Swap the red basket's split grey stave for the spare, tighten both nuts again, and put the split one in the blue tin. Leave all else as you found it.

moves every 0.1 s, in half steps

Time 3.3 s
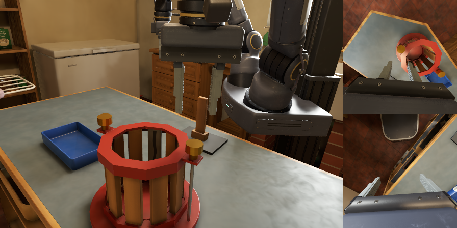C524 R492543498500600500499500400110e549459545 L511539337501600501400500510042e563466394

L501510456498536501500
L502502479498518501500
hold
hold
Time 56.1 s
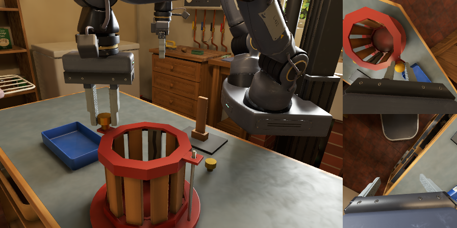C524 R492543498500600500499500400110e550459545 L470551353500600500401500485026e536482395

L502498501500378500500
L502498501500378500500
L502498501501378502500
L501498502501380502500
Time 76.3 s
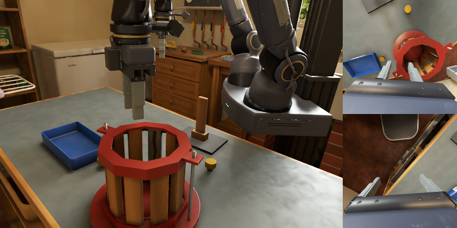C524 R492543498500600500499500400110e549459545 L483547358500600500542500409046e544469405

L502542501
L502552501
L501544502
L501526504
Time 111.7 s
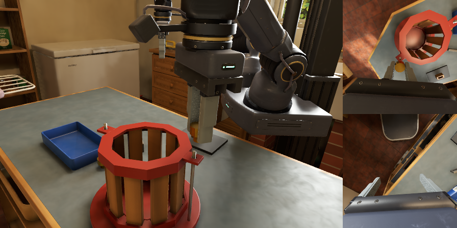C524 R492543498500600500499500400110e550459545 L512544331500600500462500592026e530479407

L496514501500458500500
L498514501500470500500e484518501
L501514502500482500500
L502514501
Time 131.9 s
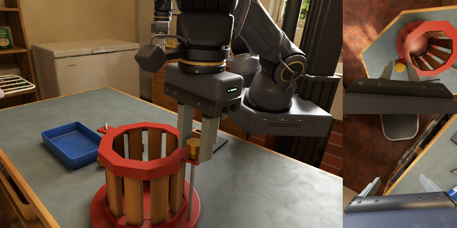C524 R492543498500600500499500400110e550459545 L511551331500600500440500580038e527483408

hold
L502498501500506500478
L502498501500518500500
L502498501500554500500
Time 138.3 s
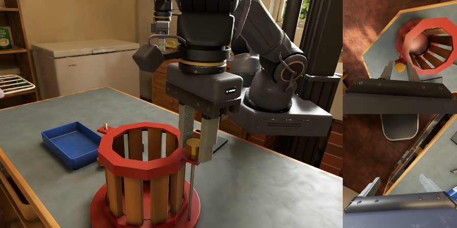C524 R492543498500600500499500400110e549459545 L511552331500600500450500587038e528482407

L502498501498590501500
L503498503500606500500
L502498501500612500500
L501498504500614500500e520484490
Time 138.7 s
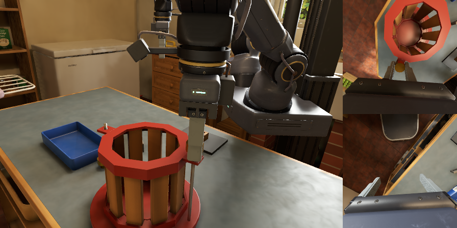C524 R492543498500600500499500400110e549459545 L511552331500600500526501597026e532479406

L501498504500614500500
L501498504500610500500
L501498504500614500500
L501498504500614500500
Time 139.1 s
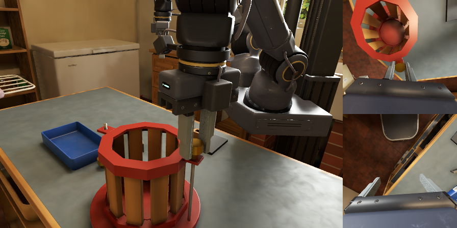C524 R492543498500600500499500400110e549459545 L511552331500600500588500547026e537475403

L504498505500612500500e520490490
L504498505500614500500
L504498505500612500500
L504498505500614500500
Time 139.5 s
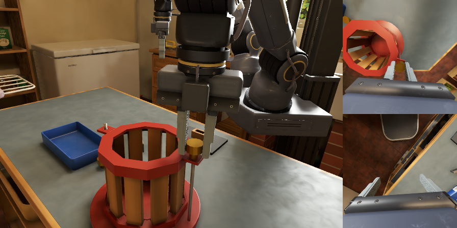C524 R492543498500600500499500400110e550459545 L511552331500600500594500465026e542473401

L504498505500612500500
L504496505500610500500
L504496505500610500500e516494491
L504496505500614500500
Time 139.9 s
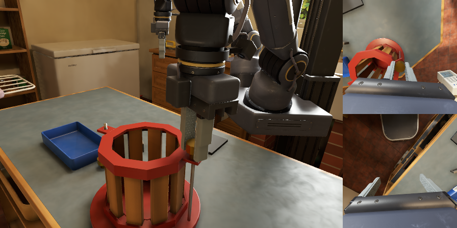C524 R492543498500600500499500400110e550459545 L511552331500600500539500408026e546471398

L506496505498614501500
L506496505498614501500
L505496503499612498500
L505496503499610498500
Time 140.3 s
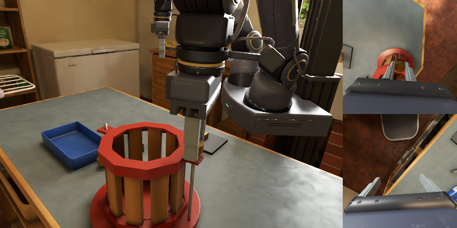C524 R492543498500600500499500400110e550459545 L511552331500600500457500410026e551470395

L505496503498610501500
L505496503498612501500
L505496503498606501500e508502493
L502496501498564501500
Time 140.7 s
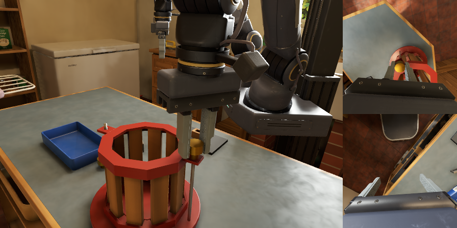C524 R492543498500600500499500400110e550459545 L511552331500600500406500465026e554470393

L502496501498524501500
hold
hold
L502496501498500501518
hold
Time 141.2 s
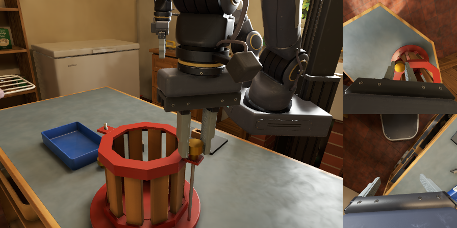C524 R492543498500600500499500400110e550459545 L511552331500600500405500469026e554470393

hold
hold
hold
hold
L502494501
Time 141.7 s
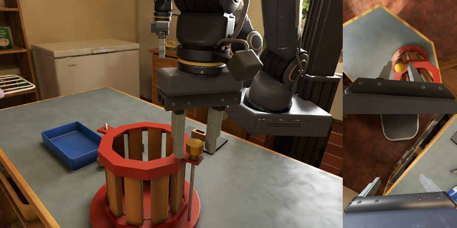C524 R492543498500600500499500400110e550459545 L511552331500600500405500469044e554470393

L503472503500498500500
L500452506500492500500
L484450517500464500500
L468462531500432500500
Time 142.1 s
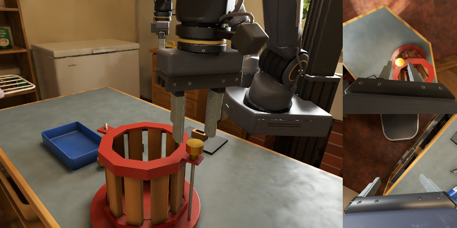C524 R492543498500600500499500400110e550459545 L510544332500600499409500458044e555469395

L458480540500410500500
L454492541500400500500
L453498544502396501500
L453498544501396502500
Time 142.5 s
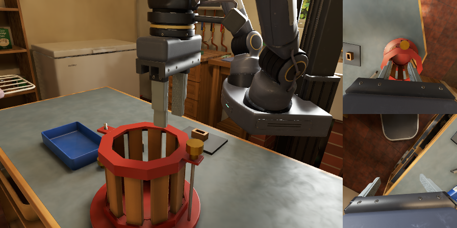C524 R492543498500600500499500400110e549459545 L500542341500600500458500409044e550468400

L451498546500392500500
L450498547500392500500e457508532
L453498544500396500500e458510534
L451498544501394502500e460512533
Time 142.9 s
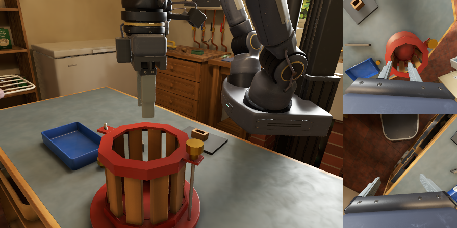C524 R492543498500600500499500400110e549459545 L489542350500600499534499406044e542470407

L453500544501394502500
L453502544501394502500
L453508546500396500500
L453516546500394500500
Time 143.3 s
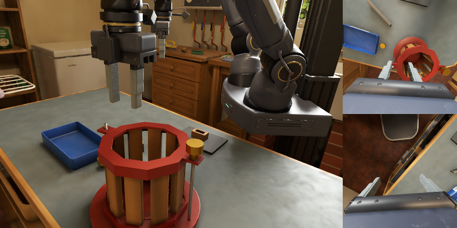C524 R492543498500600500499500400110e550459545 L478543359500600500590500456044e534473413

L451530544500394500500
L452546542501398502500
L456570541501404502500
L462590535501414502500e449550532
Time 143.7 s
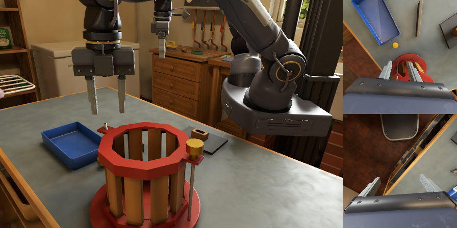C524 R492543498500600500499500400110e550459545 L468553368500600500595500530044e525480420

L469602528500428500500
L476602524500444500500
L486580515501462502500
L491554511499476502500
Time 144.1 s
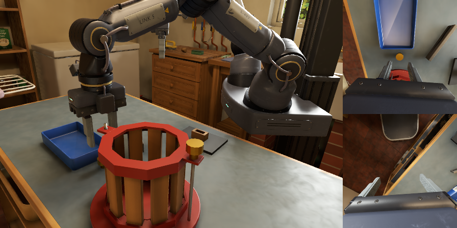C524 R492543498500600500499500400110e550459545 L462574373500600500574500567044e516490424

L496524507498488501500
hold
hold
hold
hold
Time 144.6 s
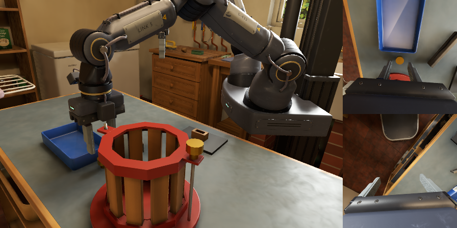C524 R492543498500600500499500400110e550459545 L461577373500600499571500571044e515492425

L502520501
L502544499
L502554499
L502544499501500502500
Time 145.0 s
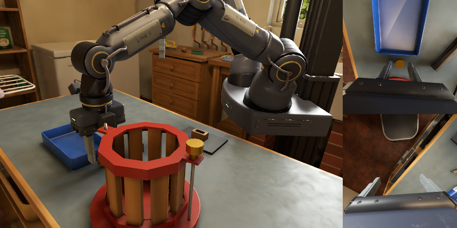C524 R492543498500600500499500400110e550459545 L461585373501600499571500571044e513496424

L502524501
L502506501
hold
hold
L502498501500500500472
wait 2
